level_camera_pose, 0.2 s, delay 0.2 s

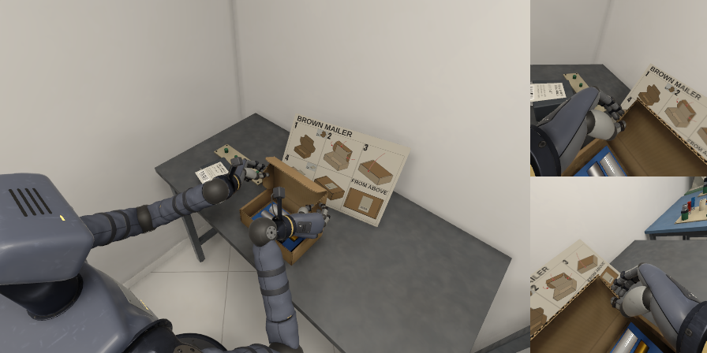R 142 675 528, 27 48 83, 95 0 -31, 8, tips 15 37 124, 26 61 126, 5 59 125, -10 42 56, -22 42 51. L -8 673 680, 83 49 27, 30 1 -95, 7, tips 14 -38 124, 20 -62 127, 5 -59 125, -10 -42 56, -22 -42 51. Base. Camera 865, -1 71 70, 100 1 0
R536669382527548583595500469008t500500500i500500500m500500500r500500500l500500500 L498668420583549527530501405007t500500500i500500500m500500500r500500500l500500500 B500500500

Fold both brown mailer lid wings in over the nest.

R528676376526542587596495473006i499495498r500500501 L491676412587543525526505404006t499502500i499505498m500501500
